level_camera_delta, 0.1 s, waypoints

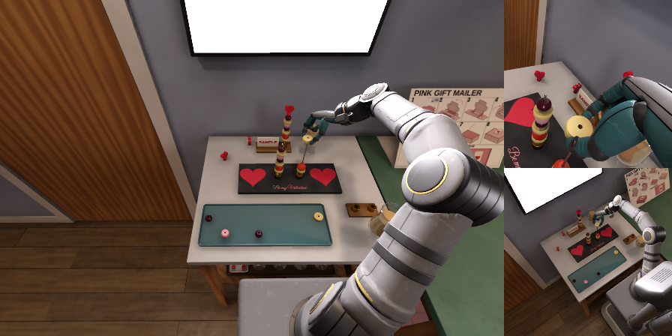R 177 479 534, -38 90 -20, -47 0 88, 15, tips 13 20 105, 13 58 106, 6 37 58. Base. Head -1 50. Camera 695, 0 76 65, 100 0 0

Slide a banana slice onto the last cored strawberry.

R503508503500501500486t500505499i500495498m500500500 B500499499 E499500
